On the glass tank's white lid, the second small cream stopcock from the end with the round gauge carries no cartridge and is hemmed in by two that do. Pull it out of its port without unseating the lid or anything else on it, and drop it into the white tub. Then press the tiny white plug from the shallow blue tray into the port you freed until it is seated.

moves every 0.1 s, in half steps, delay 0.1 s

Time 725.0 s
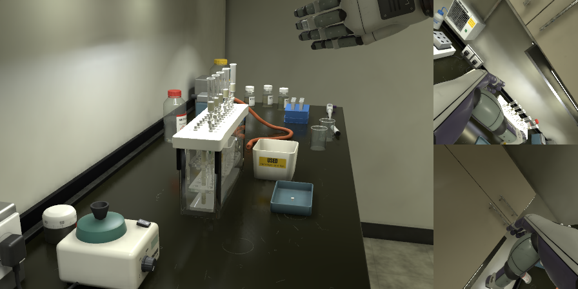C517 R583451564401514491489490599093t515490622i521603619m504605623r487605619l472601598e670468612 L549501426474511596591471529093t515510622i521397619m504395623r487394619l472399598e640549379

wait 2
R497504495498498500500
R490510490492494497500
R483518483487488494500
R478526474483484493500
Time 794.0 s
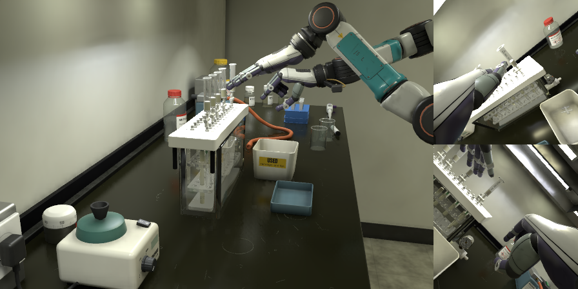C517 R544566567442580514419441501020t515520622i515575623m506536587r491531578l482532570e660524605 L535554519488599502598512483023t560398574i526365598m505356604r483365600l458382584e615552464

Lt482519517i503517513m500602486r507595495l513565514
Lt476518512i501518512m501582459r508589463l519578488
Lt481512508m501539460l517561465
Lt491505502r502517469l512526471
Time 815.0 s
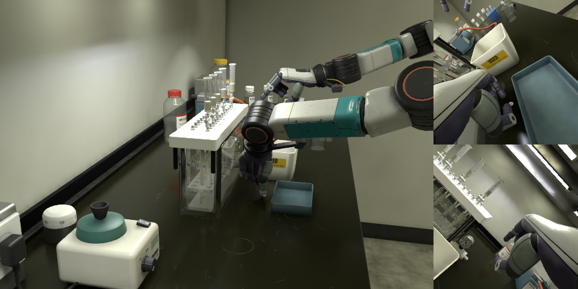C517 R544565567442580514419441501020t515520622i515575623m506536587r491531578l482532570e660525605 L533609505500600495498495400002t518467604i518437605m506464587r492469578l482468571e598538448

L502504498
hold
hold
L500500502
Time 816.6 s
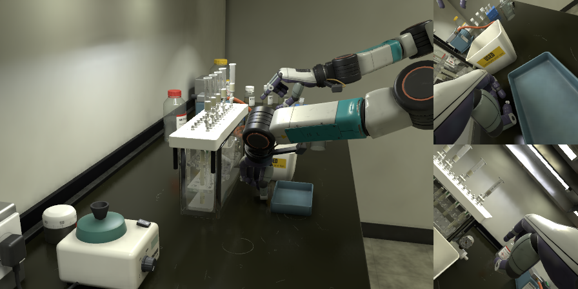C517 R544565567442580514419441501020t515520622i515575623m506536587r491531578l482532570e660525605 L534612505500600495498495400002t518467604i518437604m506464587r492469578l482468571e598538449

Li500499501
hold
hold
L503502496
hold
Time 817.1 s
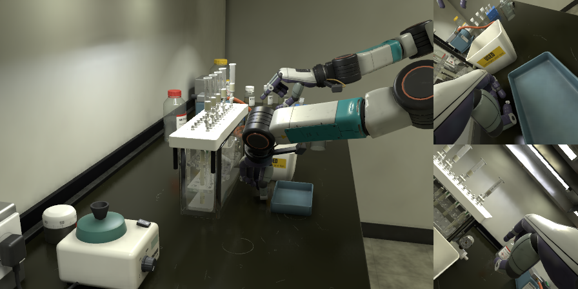C517 R544566567442580514419441501020t515520622i515575623m506536587r491531578l482532570e660525605 L534612505500600495498495400002t518467604i519437604m506464587r492469578l482468571e598538450

hold
Lt500499500
L502502498t500496500i500503500
L500502498t499495500i500504500
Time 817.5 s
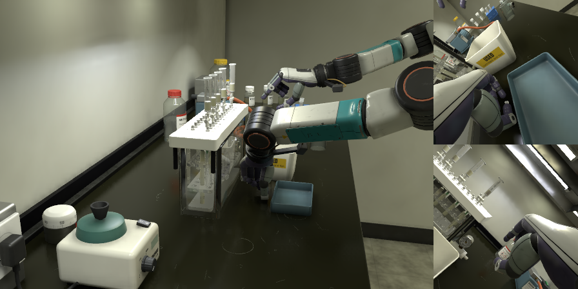C517 R545565567442580515419441501020t515520622i515575623m506536587r491531578l482532570e660525605 L534612505500600495498495400001t518467604i519438604m506464587r492469578l482468571e598538449

Lt500496500i501504500
Li501504500
Lt500498500i500504499
Lt500498500i500504499
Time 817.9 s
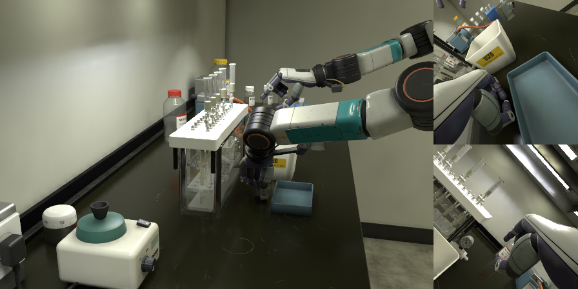C517 R544565567442580514419441501020t515520622i515575623m506536587r491531578l482532570e660525605 L534612505500600495499495400000t518462604i519443604m506464587r492469578l482468571e598539449

R504500501 Lt500498500i501504499
Lt500501500i500501500
Lt500499498i500502499m500501498r500501498l501500498
Lt500498497i500502498m500502496r500501496l502501496
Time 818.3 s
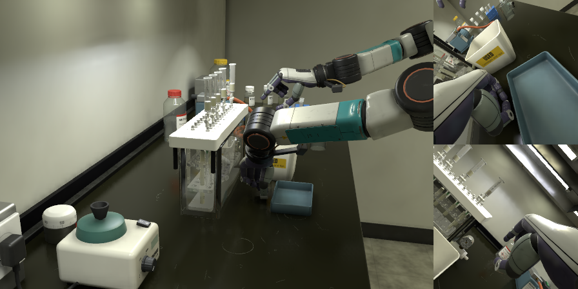C517 R545566567442580514419441501020t515520622i515575623m506536587r491531578l482532570e660525605 L534612505500600495499495400000t517462604i520445603m506464587r492469578l482468570e598539449

R500498500 L500500500t501496498i501504498m500502496r500501496
Lm500502496r500501496l502501496
Lm500502496r500501496l501501496
Lm500501496r500501496l501501496
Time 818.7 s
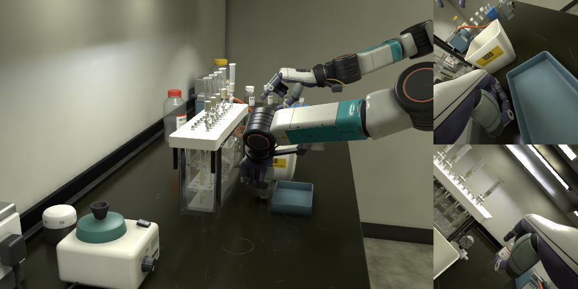C517 R544565567442580514419441501020t515520622i515575623m506536587r491531578l482532570e660525605 L534612505500600495498495400000t518461604i520446603m507466582r492470574l483469565e598539449

R500500500 Lm500501496r500501496l501500497
Lm500501496r500501496
hold
Lm500500497r500500496l500499498
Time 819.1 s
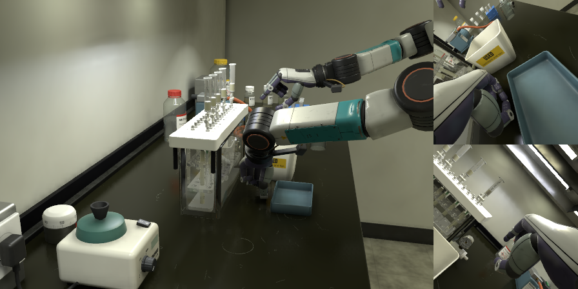C517 R544566567442580514419441501020t515520622i515575623m506536587r491531578l482532570e660525605 L534612505500600495498495400000t518461604i520446603m507468577r492471570l483470561e598539449

hold
R500500500 L500500500
R500500502 L500498502t500496498m500500498r500500497
L502494502
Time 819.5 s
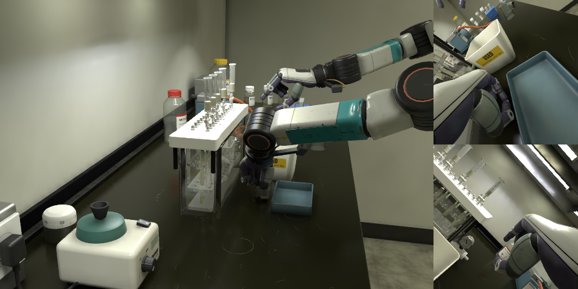C517 R544566567442580514419441501020t515520622i515575623m506536587r491531578l482532570e660525605 L534612504500600495498495400000t518461604i520446603m507468574r492471567l483469559e599539449

R502498500 L502492502
L500490500
L500484498
L501482496
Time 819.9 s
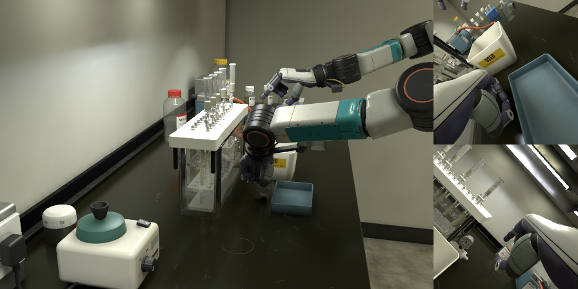C517 R544566567442580514419441501020t515520622i515575623m506536587r491531578l482532570e660525605 L534610505500600495498495400000t517461604i520446603m507468573r492471566l483469559e599539447

L501480496
L500476500
L500472500
L500472498
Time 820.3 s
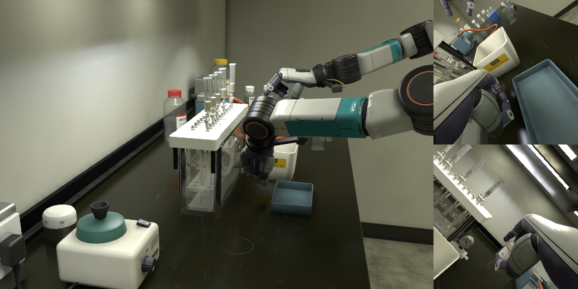C517 R544566567442580514419441501020t515520622i515575623m506536587r491531578l482532570e660525605 L534605505500600495498495400000t517461604i520446603m507468573r492471566l483469559e598540445

L502480498
hold
hold
hold
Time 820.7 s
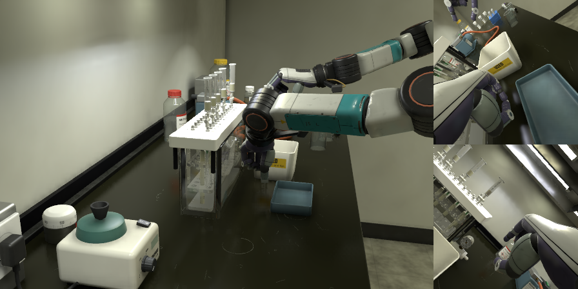C517 R544566567442580514419441501020t515520622i515575623m506536587r491531578l482532570e660525605 L534602505500600495498495400000t517461604i520446603m507468573r492471566l483469559e598540443

hold
L502498500
L506496503
R500500500
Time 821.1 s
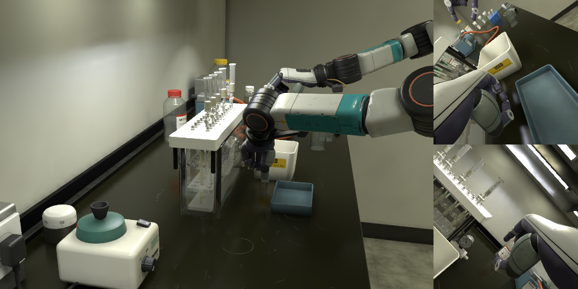C517 R545565567442580515419441501020t515520622i515575623m506536587r491531578l482532570e660525605 L534602505500600495498495400000t517461604i520446603m507468573r492471566l483469559e598540443

R498500500
hold
R500498498
L502498500
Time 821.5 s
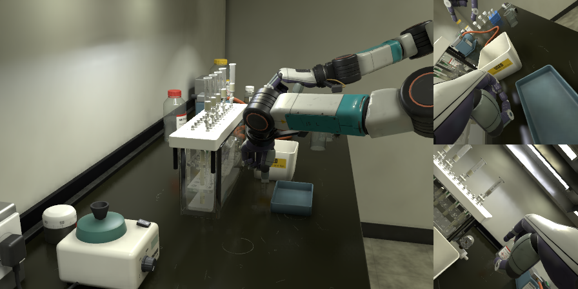C517 R544566567442580514419441501020t515520622i515575623m506536587r491531578l482532570e660525605 L534602505500600495499495400000t517461604i520446603m507468573r492471566l483469559e598540443

L505488497501500506500
R502498502 L509474494501502514500e509518449
L517464487502502523500
R502498498 L522462480503502527500
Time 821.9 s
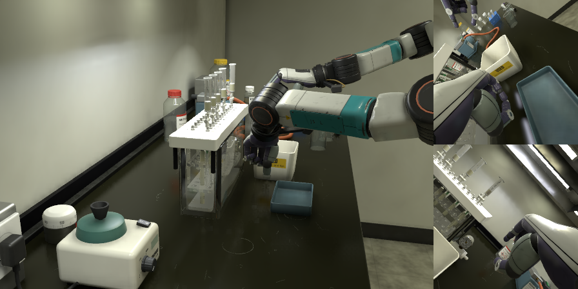C517 R544566567442580514419441501020t515520622i515575623m506536587r491531578l482532570e660525605 L535598504493600496498495400000t517461604i520446603m507468573r492471566l483469559e600542437

L527474464503504529500t502496498
L532488449504504531500
L534498439504504533500
L534500437504504535500
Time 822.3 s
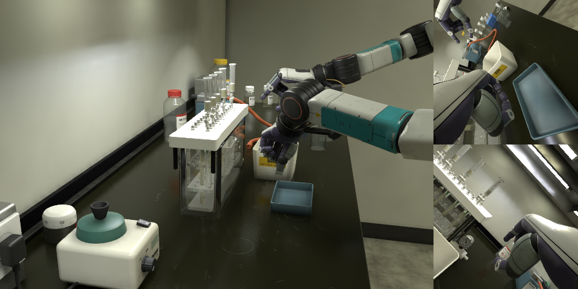C517 R544566567442580514419441501020t515520622i515575623m506536587r491531578l482532570e660525605 L540594495469595498497497400000t519461604i520446603m507468573r492471566l483469559e607548418

L536502438504504535500
L536504438504504533500
L534504439504504533500
L534506439504504535500
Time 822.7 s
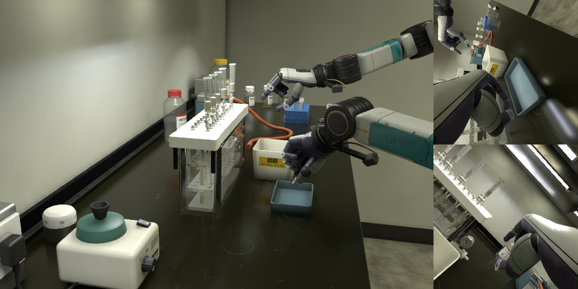C517 R544566567442580514419441501020t515520622i515575623m506536587r491531578l482532570e660525605 L548594481445584502495499400000t519461604i520446603m507468573r492471566l483469559e621552398

L533508441504504535500
L533514443504504533500
L528518450504504533500
L521522461504504535500
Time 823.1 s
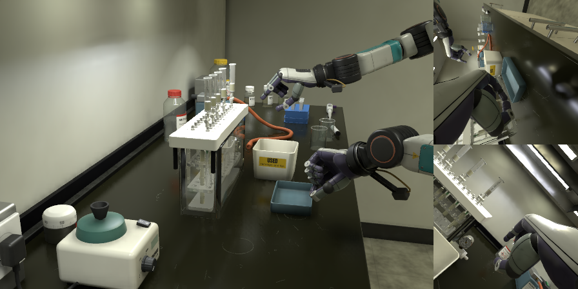C517 R544566567442580514419441501020t515520622i515575623m506536587r491531578l482532570e660525605 L554596469425566506492500400000t519461604i520446603m507468573r492471566l483469559e636550382

R500498498 L518524471504504533500
L517526477502502531500
L514526480503502529500
L513526482503502527500
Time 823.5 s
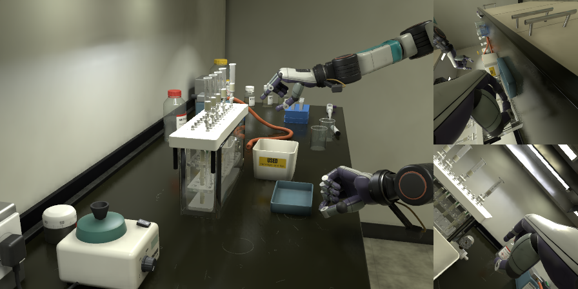C517 R544566567442580514419441501020t515520622i515575623m506536587r491531578l482532570e660525605 L557600463412546510489500401000t519461604i520446603m507468573r492471566l483469559e648552378

L511524484502502523500
L510522488502502521500
L508518489503502519500
L506514489501502514500
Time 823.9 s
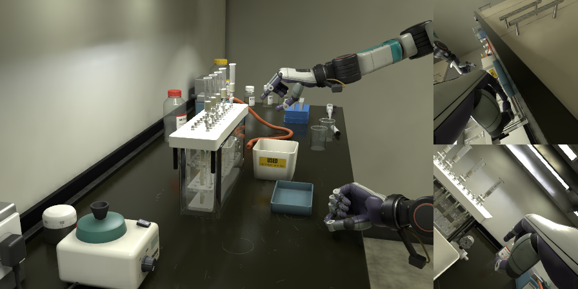C517 R544565567442580514419441501020t515520622i515575623m506536587r491531578l482532570e660525605 L559605459405529512487500401000t519461604i520446603m507468573r492471566l483469559e655555379

L505510493502500511500
R502498500 L507508495501500508500
L503504496499500506500
L499502496
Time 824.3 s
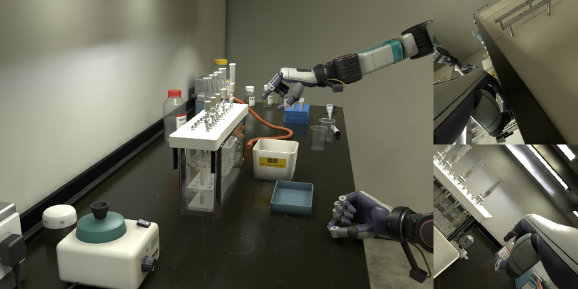C517 R545565567442580514419441501020t515520622i515575623m506536587r491531578l482532570e660525605 L561607458403521513486499401000t519461604i520446603m507468573r492471566l483469559e658557381

hold
hold
L500502500
L500506500
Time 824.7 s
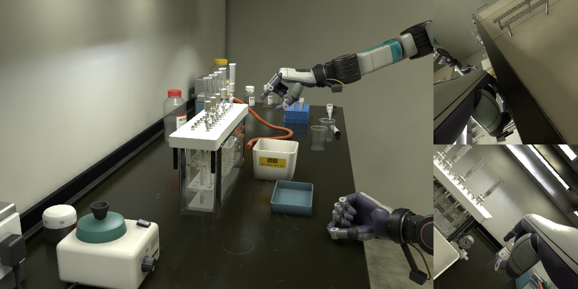C517 R544565567442580514419441501020t515520622i515575623m506536587r491531578l482532570e660525605 L560607458403521513486499401000t519461604i520446603m507468573r492471566l483469559e658557381

R502500500 L502506502
L502504500
L500504500
L500504500t500497498i500502498
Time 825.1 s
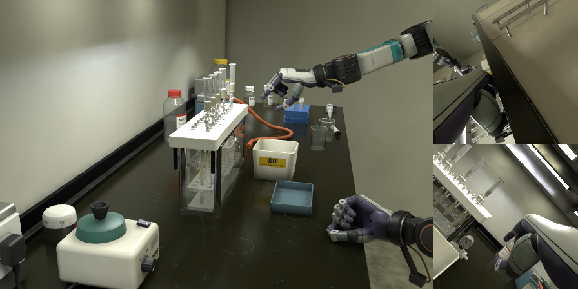C517 R544566567442580514419441501020t515520622i515575623m506536587r491531578l482532570e660525605 L560608458403521513486499401000t519461604i520446603m507468573r492471566l483469559e658557381

Lt500499499i500501499r500500499
Lt500501500i500499500r500499500
Lr499500500
Lt500501500r500500499
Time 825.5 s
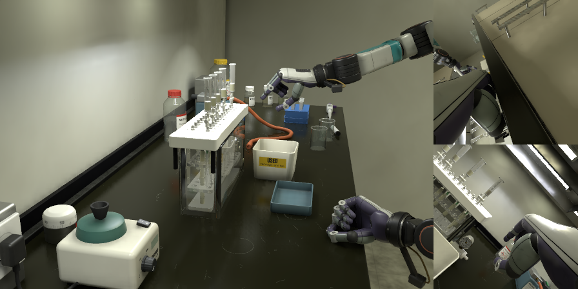C517 R545566567442580514419441501020t515520622i515575623m506536587r491531578l482532570e660525605 L560609458403521513486499401000t518462604i520446603m507468573r492471567l483469559e658558382

Lt500502500i500499501r500500499
Lt501504500i500497501
R500498500 L500500498t500507501i499491502m500499504r500500503l500500502
R500500502 L498500500i499492501m500498508r499499507l499499505
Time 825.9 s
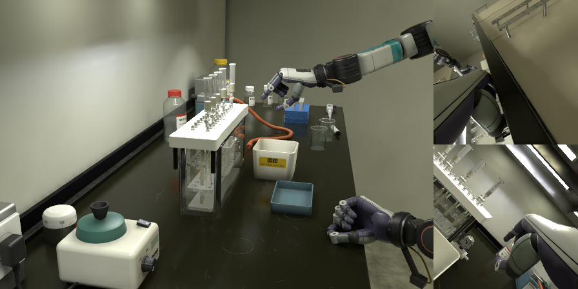C517 R545565567442580514419441501020t515520622i515575623m506536587r491531578l482532570e660525605 L561609457403521513486499401000t519465604i520443604m507468573r492471567l483469559e658558382

Lt499503501m500498510r499499507l500499508
Lt499501500i499499500m500497508r499498507l500499507
Lt499500499m500498506r500499503l500500503
Lt500499499r500499503l500499502
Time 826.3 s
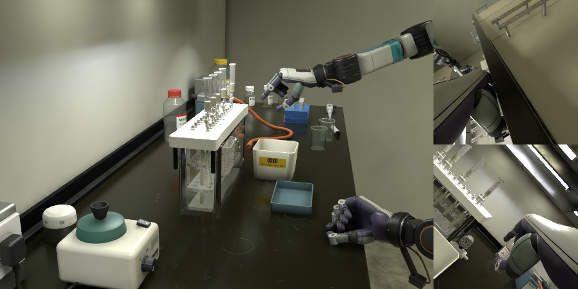C517 R545566567442580514419441501020t515520622i515575623m506536587r491531578l482532570e660525605 L560609458403521513486499401004t518469605i518437605m507465584r491469576l482468567e658557381

Lt500498500l500499502
R500498498 Ll500499504
Ll500500503
Ll500500501
